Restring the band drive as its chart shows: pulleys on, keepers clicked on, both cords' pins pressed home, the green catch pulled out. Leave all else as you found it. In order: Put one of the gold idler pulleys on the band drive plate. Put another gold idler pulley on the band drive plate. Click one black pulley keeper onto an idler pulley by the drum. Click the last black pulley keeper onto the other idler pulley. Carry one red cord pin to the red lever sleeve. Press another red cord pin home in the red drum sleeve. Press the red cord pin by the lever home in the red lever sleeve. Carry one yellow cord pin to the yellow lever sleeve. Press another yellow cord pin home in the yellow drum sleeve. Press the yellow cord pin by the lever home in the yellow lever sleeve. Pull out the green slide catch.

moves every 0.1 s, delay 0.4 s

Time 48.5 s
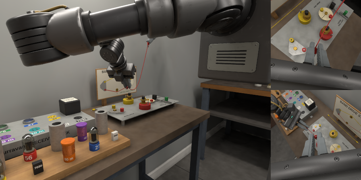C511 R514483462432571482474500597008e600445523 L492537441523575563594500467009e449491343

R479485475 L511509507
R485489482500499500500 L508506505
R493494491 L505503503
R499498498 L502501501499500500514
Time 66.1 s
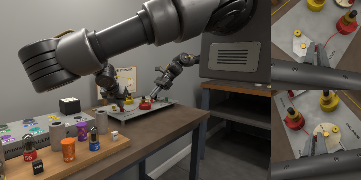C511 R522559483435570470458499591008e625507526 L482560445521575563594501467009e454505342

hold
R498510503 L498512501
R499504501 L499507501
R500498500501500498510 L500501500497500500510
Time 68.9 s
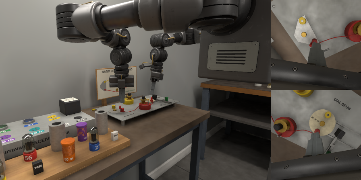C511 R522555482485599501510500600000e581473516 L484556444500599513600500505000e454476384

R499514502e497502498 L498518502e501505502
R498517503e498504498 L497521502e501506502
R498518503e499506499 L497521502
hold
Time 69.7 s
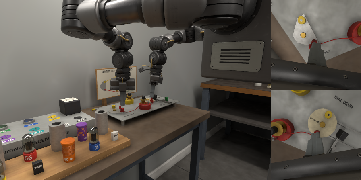C511 R522559482486599502512499599000e577470513 L484559444497599513600502506000e455473388

R497524504 L497523503
hold
hold
R497524504
hold
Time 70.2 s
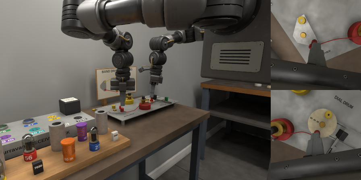C511 R522559482486599502511499599000e577470513 L484559444497599512600502506000e455473388

R497523504 L496521503
R498516503 L498516502
R499508501 L499510501e499499498
R500502500 L500505501e499493498
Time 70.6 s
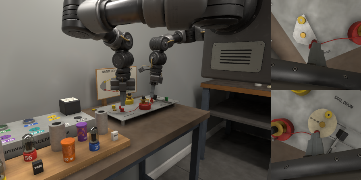C511 R522559482486599503511499599000e577470513 L484559444497599512600503506000e455473388

R500497499 L500500500e499490498
R500492499 L500496500
R501489500 L501491500501501499500
R503488501500500501500 L500489499503503499500
R505489503500500502535 L498490499505506498524
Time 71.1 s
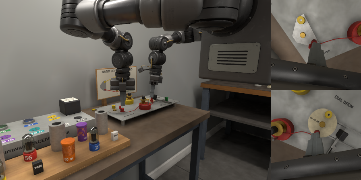C511 R522559482488599502511500599000e577469513 L484559444498599511600501506000e455471388

R503491513501501506500 L496495498507510497500
R499494524502501511500 L495498498509513496500
R495498530502501513500 L495500498511514495500
R493502531501501514500 L495501497511515495500
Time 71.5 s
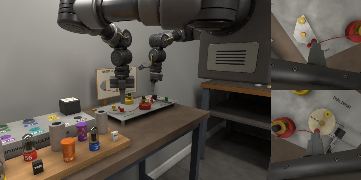C511 R523555482487599501511500599000e578466514 L484556444500599513600500504000e454468386

R491503532501501514500 L495502496511515496500
R491503532502501514500 L495502497511514496500
R491503532502501514500 L495502496511514495500
R492503531502501514500 L495502496511514495500
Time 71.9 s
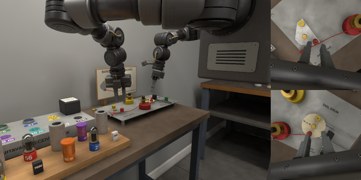C511 R522552491474597504512499599034e588466521 L482554443509596525599495487024e450470374

R492502532502501515500 L495502496511515496500
R492502531502501515500 L496502496511514496500
R492503531502501514500e527516506 L496502496511514495500
R493502529502501513500 L495502496511514495500
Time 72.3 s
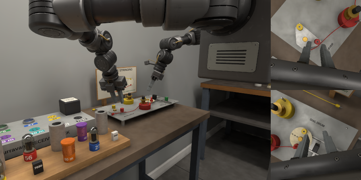C511 R519553505455589507514500599035e602472527 L480555442521591537593492464024e448474360

R494501522501500510500 L495502495510515496500
R496501515501500507500 L495502495510514496500
R498501508 L497501496508512496500
L498501497506508497500
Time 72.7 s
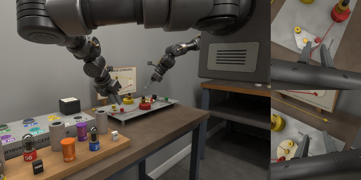C511 R515554518438578510516500599035e614480531 L478556440536582545583494444024e447479350

L499501498504504499500
hold
L500500500
hold
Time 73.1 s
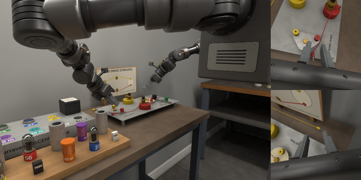C511 R514554525430571512516500599035e620484532 L476556438549574547571498430024e447481347

R500500498500500500495 L500500500500500500497
R497499491500498500500 L499502499500496500500
R494497481500495500500 L498505498499491500500
R490494468500491500500 L498507497500486500500
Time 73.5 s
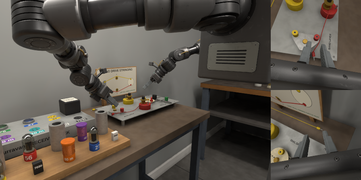C511 R513554526430570512516500599035e620484532 L476556438552571547567500426024e448482346

R487493457500488500500 L497507497500483500500
R485493450500486500500 L497509496500482500500
R485493451500486500500 L497510497500483500500e503506484
R485493451500486500500 L498514499500487500500e503508490
